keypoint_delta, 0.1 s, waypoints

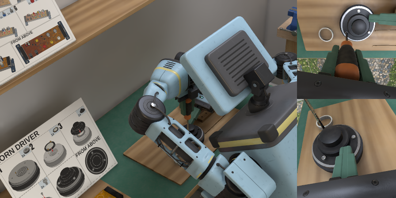R 75 1293 1552, -54 54 -65, -77 -1 64, 0. L 60 1160 1464, -1 100 -1, 80 1 60, 29. Base. Camera 1360, -4 60 80, 100 7 0

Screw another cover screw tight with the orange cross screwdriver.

R498505500504503500504504500 L498504500482499465523500538 B500500500
